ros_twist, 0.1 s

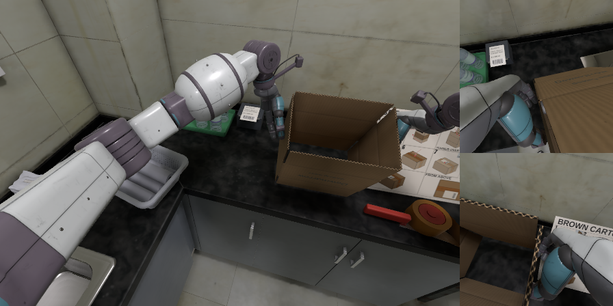R 700 -393 216, -12 38 -92, 95 -22 -21, 67, tips 17 15 153, 28 102 155, 6 103 154. L 739 -100 216, -62 -28 -73, -76 0 65, 70, tips 22 -13 153, 30 -104 155, 6 -103 155. Base. Head 6 46. Camera 161 8 703, 69 7 -72, 10 -100 0

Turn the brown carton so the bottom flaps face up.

right_twist: {linear: {x: -0.013, y: -0.022, z: -0.051}, angular: {x: 0.08, y: 0.71, z: 0.06}}
right_gripper: {position: 0.068}
right_thumb: {thumb_x: 0.000, thumb_y: 0.000, thumb_z: 0.000}
right_index: {index_x: 0.000, index_y: 0.000, index_z: 0.000}
right_middle: {middle_x: 0.000, middle_y: 0.000, middle_z: 0.000}
left_twist: {linear: {x: -0.035, y: -0.022, z: -0.048}, angular: {x: 0.06, y: 0.68, z: 0.09}}
left_gripper: {position: 0.068}
left_thumb: {thumb_x: 0.000, thumb_y: 0.000, thumb_z: 0.000}
left_index: {index_x: 0.000, index_y: 0.000, index_z: 0.000}
left_middle: {middle_x: 0.000, middle_y: 0.000, middle_z: 0.000}
cmd_vel: {linear: {x: 0.000, y: 0.000}, angular: {z: 0.00}}
head: {pan: 0.00, tilt: 0.00}
